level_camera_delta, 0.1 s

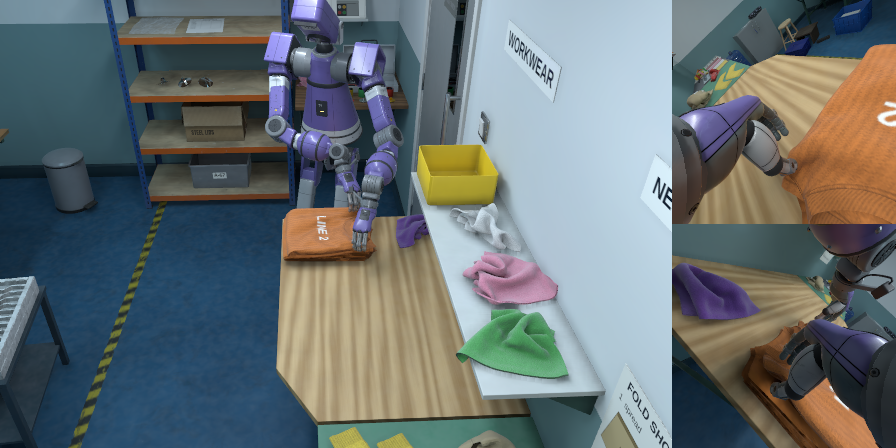R 79 1272 2022, 3 100 -9, 37 -9 -92, 40, tips 15 19 124, 21 74 125, 4 74 125, -12 75 122. L 95 1272 1759, 0 100 1, 31 -1 95, 40, tips 15 -19 124, 21 -74 125, 4 -75 125, -13 -75 121. Base. Camera 2141, 0 56 83, 100 -1 0

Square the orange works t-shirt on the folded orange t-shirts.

R493489505499501500501t500500500i500500500m500500500r500501499 L501492500498502501500t500500500i500501500m500500500r500500500 B500500500
